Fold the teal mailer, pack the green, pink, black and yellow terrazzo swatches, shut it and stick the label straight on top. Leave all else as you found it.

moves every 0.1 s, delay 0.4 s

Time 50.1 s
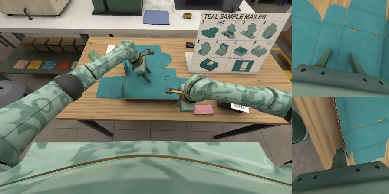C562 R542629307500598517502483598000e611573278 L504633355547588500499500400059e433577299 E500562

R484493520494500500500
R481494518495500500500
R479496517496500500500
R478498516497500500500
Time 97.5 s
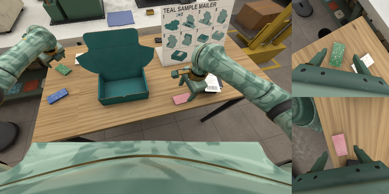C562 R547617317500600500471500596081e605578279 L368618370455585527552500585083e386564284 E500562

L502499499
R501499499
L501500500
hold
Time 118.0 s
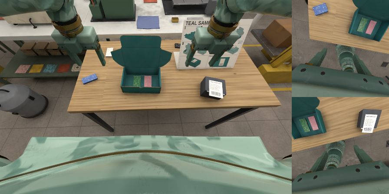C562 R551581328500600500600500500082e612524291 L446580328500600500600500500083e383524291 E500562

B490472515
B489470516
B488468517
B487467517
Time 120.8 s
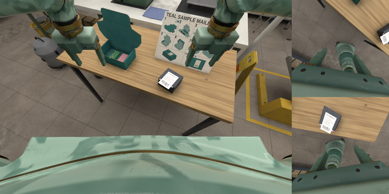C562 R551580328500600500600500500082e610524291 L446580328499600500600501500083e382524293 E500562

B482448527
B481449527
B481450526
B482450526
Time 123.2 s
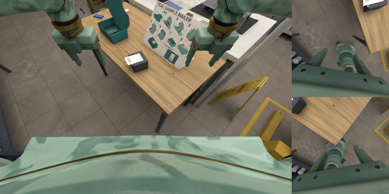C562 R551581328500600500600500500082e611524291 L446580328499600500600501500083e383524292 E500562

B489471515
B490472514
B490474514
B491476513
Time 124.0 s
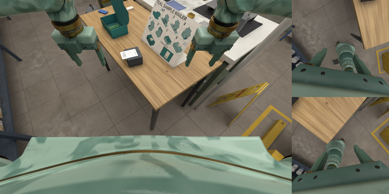C562 R551581328500600500600500500082e611524291 L446580328499600500600501500083e383524291 E500562

B494485508
B495487507
B496488506
B496490505
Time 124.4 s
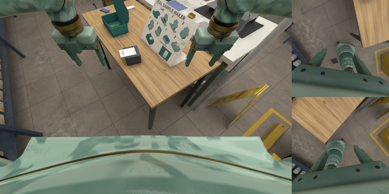C562 R551581328500600500600500500082e612524291 L446580328499600500600501500083e384524290 E500562

B497492504
B498494503
B498496502
hold
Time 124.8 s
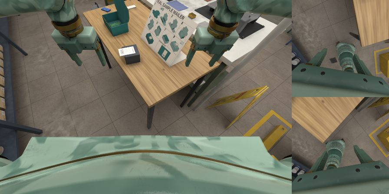C562 R551581328500600500600500500082e613524291 L446580328499600500600501500083e384524290 E500562

hold
hold
hold
B501496504
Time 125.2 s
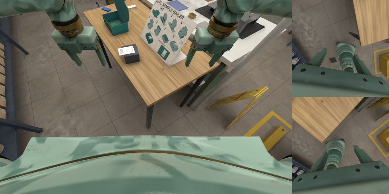C562 R551581328500600500600500500082e612524291 L446580328499600500600501500083e384524290 E500562

B503490511
B506483519
B509476526
B511469533
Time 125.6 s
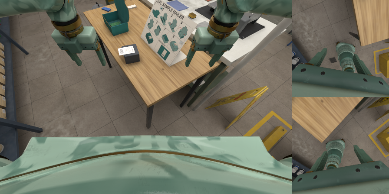C562 R551581328500600500600500500082e613524291 L446580328499600500600501500083e384524290 E500562

B514462540
B516457547
B518452553
B520447558
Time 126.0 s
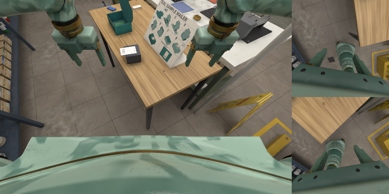C562 R551580328500600500600500500082e612524289 L446580328500600500600500500083e384524291 E500562

B522443563
B524439566
B525436569
B526435571
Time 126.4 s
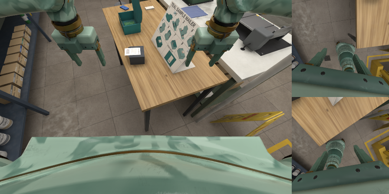C562 R551580328500600500600500500082e611524288 L446580328500600500600500500083e383524292 E500562

B527434572
B527433573
B526434572
B525436571
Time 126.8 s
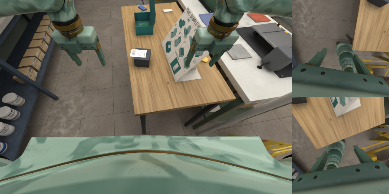C562 R551581328500600500600500500082e610524287 L446580328499600500600501500083e382524292 E500562

B525437569
B524440565
B522444561
B520447557
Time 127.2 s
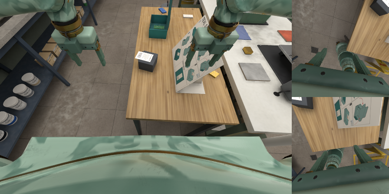C562 R551581328500600500600500500082e612524291 L446580328499600500600501500083e384524290 E500562

B518452552
B516458546
B513463540
B511470533
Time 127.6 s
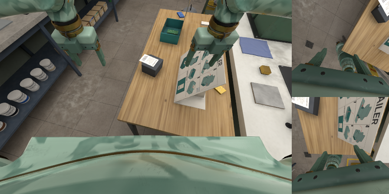C562 R551581328499600500600501500082e611524287 L446580328499600500600501500083e382524292 E500562

B508477525
B505484517
B503491510
hold
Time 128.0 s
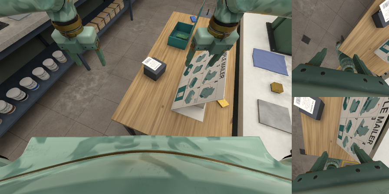C562 R551581328499600500600501500082e611524289 L446580328499600500600501500083e383524291 E500562

hold
hold
hold
hold
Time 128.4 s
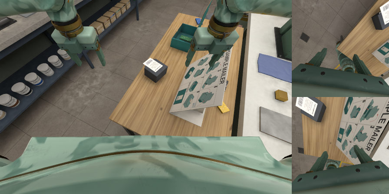C562 R551581328499600500600501500082e612524291 L446580328499600500600501500083e384524290 E500562

R508500499500499500500
R518499497500497500500
R532499495500494500500
R544499494500492500500
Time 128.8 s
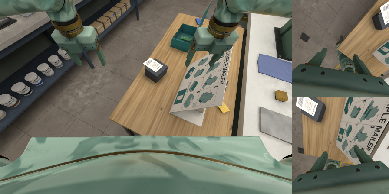C562 R551581328500600500600500500082e613524291 L446580328499600500600501500083e384524290 E500562

R552500494500492500500
R555500494500492499500
R554501494500493499500
R551505494500494500500
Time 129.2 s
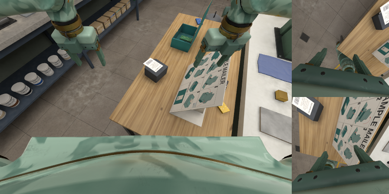C562 R561580327499600500600501507082e618525286 L446580328500600500600500500083e384524290 E500562

R544517495500495500500
R535529496500496499500
R525542497500497499500
R519550498500497500500
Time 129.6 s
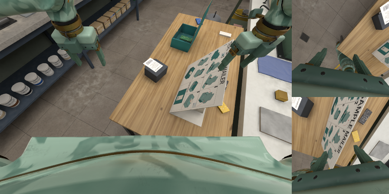C562 R585581324499600500598501518082e629529270 L446580328499600500600501500083e384524290 E500562

R519556497500497499500
R517556499501497499500
R517555498501497499500
R516554498501497500500
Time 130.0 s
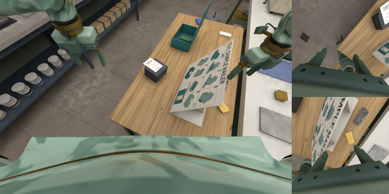C562 R599595322499600500597501524082e633534260 L446580328500600500600500500083e384524291 E500562

R514551498501497500500
R514548498501497500500e496511508
R510537499501498500500
R506523500501499500500
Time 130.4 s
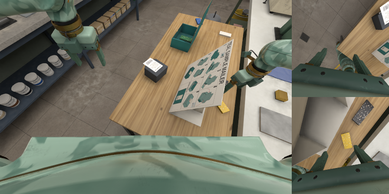C562 R606619321500600499596500529082e633540259 L446580328499600500600501500083e384524290 E500562

R502511500
hold
hold
R500499500
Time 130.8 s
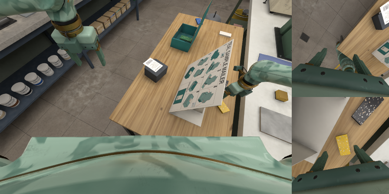C562 R612637320500600499595501533082e631545262 L446580328499600500600501500083e384524290 E500562

hold
hold
R501499501
hold
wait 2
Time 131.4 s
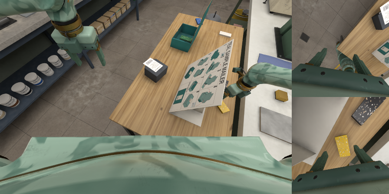C562 R612639320500600500594500533082e631546262 L446580328499600500600501500083e384524290 E500562

R501507497500500500496
R504515494500500500489
R506523493
R506528492500500500497
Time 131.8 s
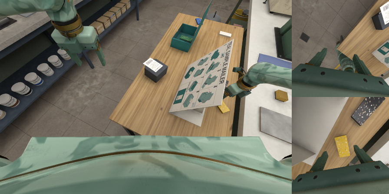C562 R613639321500600500594500533082e631546263 L446580328499600500600501500083e384524290 E500562

R503528495
R501523498
R500516499
R500510500
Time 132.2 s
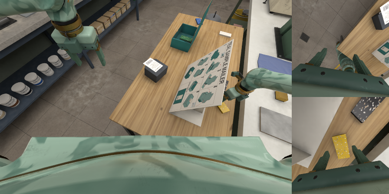C562 R615647318500600500594501533068e631548263 L446580328499600500600501500083e384524290 E500562

R500504500
hold
hold
R500500500500500500475
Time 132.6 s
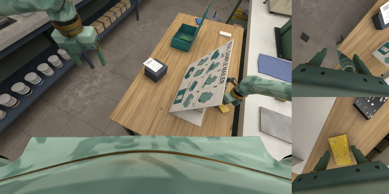C562 R615656317500600500594500533068e629553265 L446580328499600500600501500083e384524290 E500562

hold
hold
hold
hold
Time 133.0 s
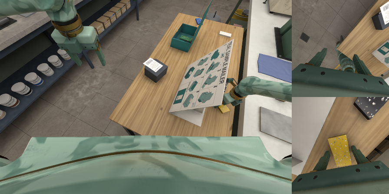C562 R615656317500600500594500533068e628554266 L446580328499600500600501500083e384524290 E500562

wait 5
R500500499
hold
hold
R500495499
R500488499
R500476500
R500464500
R500454500
R499448499
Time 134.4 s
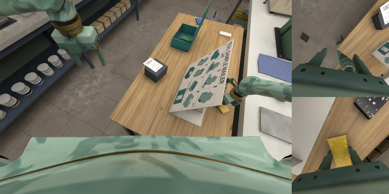C562 R615656317500600499594500533050e628553265 L446580328499600500600501500083e384524290 E500562

R499443499
R499439499500501500500
R499437499
R498436498499501500500
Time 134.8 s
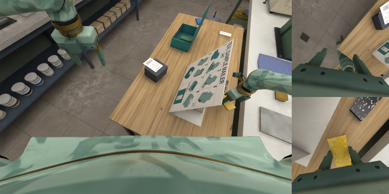C562 R615642317500600500594500533050e632547260 L446580328499600500600501500083e384524290 E500562

R497437498499502500500
R495439499
R486444501499501500500
R475449502499502500500
